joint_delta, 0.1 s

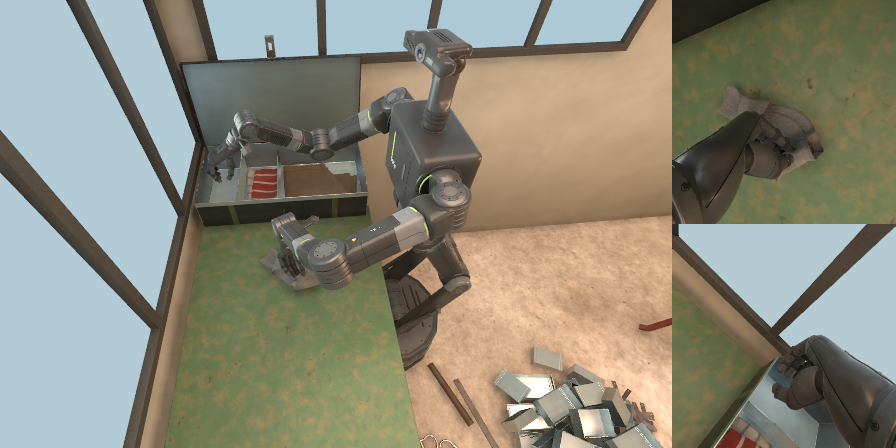R joints 51 16 -17 82 23 -85 8, 630 -210 1064, 7 1 -100, 99 14 7, 17, tips 15 31 124, 21 63 125, 4 63 125, -13 63 122, -27 65 110. L joints 80 18 -112 85 82 -68 2, 400 93 860, -24 60 -76, -27 71 65, 0, tips 15 -39 124, 22 -52 126, 4 -49 123, -13 -47 122, -27 -49 109. Torso joints 392. Base. Camera 392 777 1933, -10 -63 -77, -99 16 0

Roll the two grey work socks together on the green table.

R500500500500500500500499t500500500i500500500m500501500r500500500l500500500 L486439494416525450505500t505463479i497523489m501507496r500500499l500500500 B500500500
